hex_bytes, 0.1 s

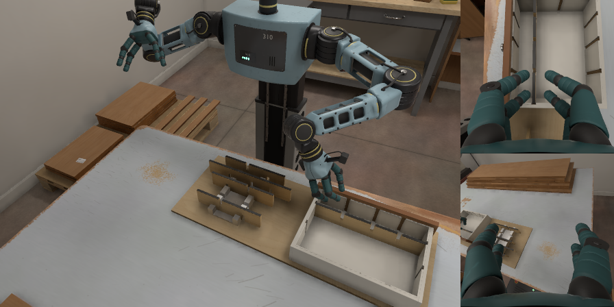R -302 472 979, -3 56 -83, -97 17 15, 112, tips 19 -66 131, 19 66 131, -19 66 131, -19 -66 131. L 249 722 632, 46 85 -25, -50 2 -87, 21, tips 19 19 130, 19 -19 131, -19 -19 131, -19 19 131. Base. Camera 871, -3 66 75, 100 5 0

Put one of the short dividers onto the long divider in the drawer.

80080080080080080000080080080080080080080080080080080080070881975D7F582E7F9CEB800800800800800800800800800800800800800800800
